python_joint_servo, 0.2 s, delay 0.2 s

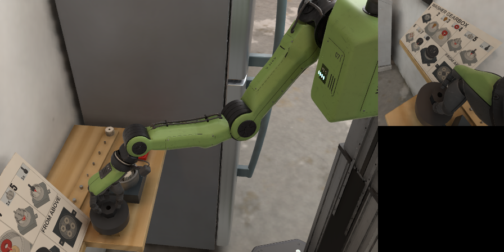R joints 34 -9 62 -59 -5, 668 -43 89, 1 8 -100, 99 15 2, 21, tips 15 22 124, 15 70 125, 6 44 63, -10 42 56. Torso joints 847. Camera 570 655 951, -14 -75 -65, -98 19 -1
arm.servo_j([0.591, -0.161, 1.087, -1.023, -0.084])
arm.gripper.move(0.021)
arm.move_thumb(0.015, 0.022, 0.124)
arm.move_index(0.015, 0.070, 0.125)
arm.move_middle(0.006, 0.044, 0.063)
arm.move_ring(-0.010, 0.042, 0.056)
torso.move(0.847)

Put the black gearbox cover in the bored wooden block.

arm.servo_j([0.592, -0.154, 0.998, -0.932, -0.080])
arm.gripper.move(0.005)
arm.move_thumb(0.016, 0.040, 0.120)
arm.move_index(0.018, 0.052, 0.120)
arm.move_middle(0.006, 0.045, 0.063)
